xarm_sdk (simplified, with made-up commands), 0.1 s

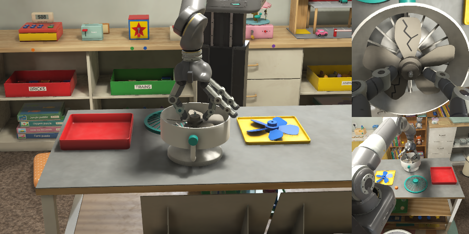R 796 77 143, 0 5 -100, -10 99 5, 46, tips 0 -36 175, 30 124 157, 0 34 178, -30 122 159. Base. Camera 2265 425 747, -89 -25 -38, -27 96 -1
arm.set_servo_cartesian([796.5, 77.3, 142.9, 176.9, 0.0, -174.0])
arm.set_gripper_position(257)
arm.move_thumb(0.0, -35.7, 175.5)
arm.move_index(30.3, 124.4, 156.9)
arm.move_middle(0.0, 33.7, 178.1)
arm.move_ring(-30.3, 122.3, 159.2)
base.move(0.0, 0.0, 0.0)

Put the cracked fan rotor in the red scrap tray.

arm.set_servo_cartesian([796.5, 77.4, 142.1, 176.8, 0.0, -174.0])
arm.set_gripper_position(208)
arm.move_thumb(0.0, -31.7, 175.5)
arm.move_index(30.3, 124.5, 156.8)
arm.move_middle(0.0, 28.7, 178.1)
arm.move_ring(-30.3, 125.1, 156.4)
base.move(0.2, 0.0, 0.0)
